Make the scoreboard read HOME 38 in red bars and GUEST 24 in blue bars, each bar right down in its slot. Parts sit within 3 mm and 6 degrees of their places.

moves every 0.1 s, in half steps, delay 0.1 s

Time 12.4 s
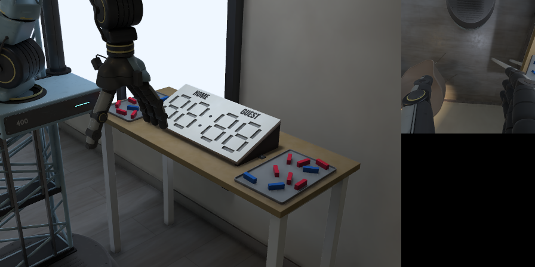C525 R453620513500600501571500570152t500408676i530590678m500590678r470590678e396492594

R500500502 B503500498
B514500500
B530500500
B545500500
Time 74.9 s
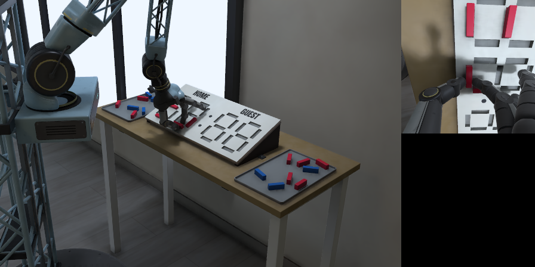C525 R476692684528592528569460561012t500483676i530611667m500519679r470611668e466518630

R499494499t500490500i500504497m500506500r500505497
R492488500t500488500i500509494m500509500r500508494
R483482506t500491500i500510492m500507500r500509493
R468480522i500508493m500503500r500506495
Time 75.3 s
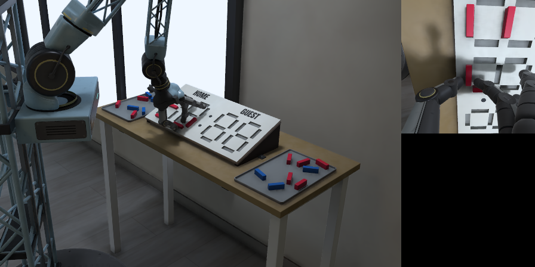C525 R475691684528592528569460561025t500476676i530615665m500524678r470615665e465517630

R455482537500502503500i500504496r500505495
R441484554499510507500i500503497r500505496
R436486563499516510500i500503497
R433490566499520513500
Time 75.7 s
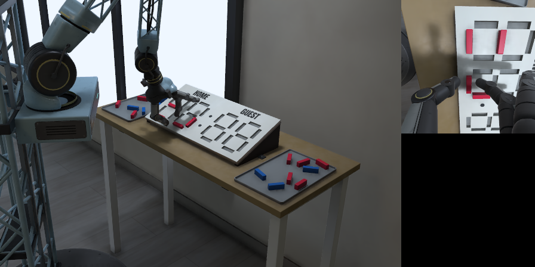C525 R465687692527593526573463558033t500471676i530618663m500527678r470620662e453513640

R440494561497520514500i500503497r500505496e436490563
R443494559496520513500i500505496e434492561
R445496556496520513500
R448498553497520511500i500505496r500501499
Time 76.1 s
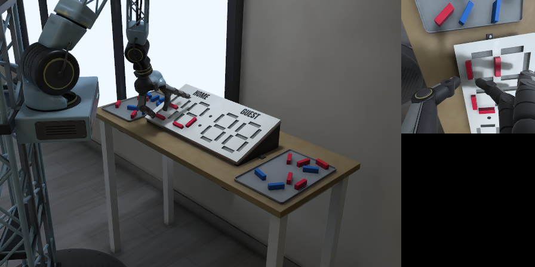C525 R453686704522595521583471547033t500471676i530617664m500527678r470624657e440511652

R451498553497520509500i500505496e469506534
R445498559496522510500i500504496e512520520
R440500564496524513500e541530515
R434502570494526514500i500504496e545538522
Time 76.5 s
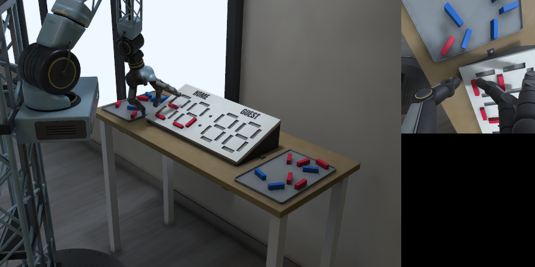C525 R442686716518597515591478534033t500471676i530621660m500527678r470625657e440514658

R427502574494528514500
R424504580493530516500
R426504581493530513500
R427508580493530513500
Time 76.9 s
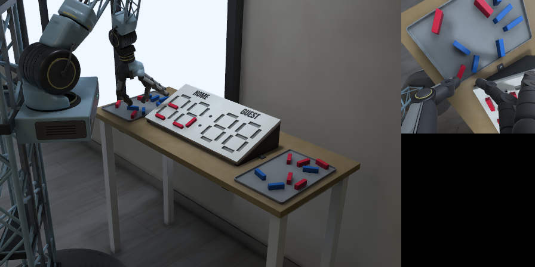C525 R429686729512599509597487518033t500471676i530621660m500527678r470625657e444521664

R424510580492530511500
R431514573493526510500e491550561
R438516566494518509500e484544557
R451518550497510506500e483536545
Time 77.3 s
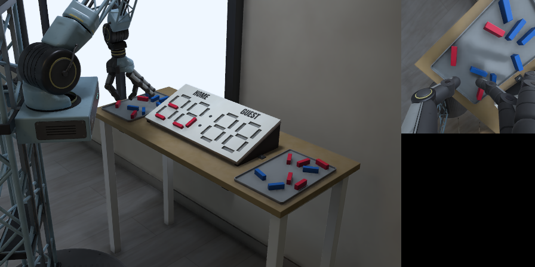C525 R414688745505600501600495498033t500471676i530621660m500527678r470625657e444531676

R466520534500506503500e486530534
R483518520
R492512509
hold
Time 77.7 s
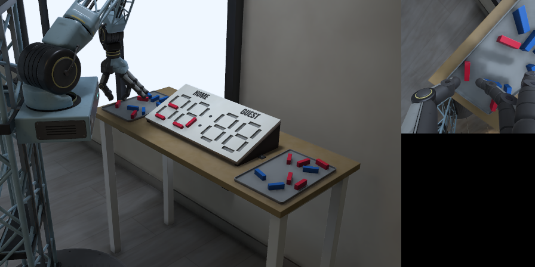C525 R406693753503600499600497492033t500471676i530621660m500527678r470625657e441538684

hold
R500500500
hold
Rt500501500i500504497m500499500
R499508499500498500500t500505500m500495500
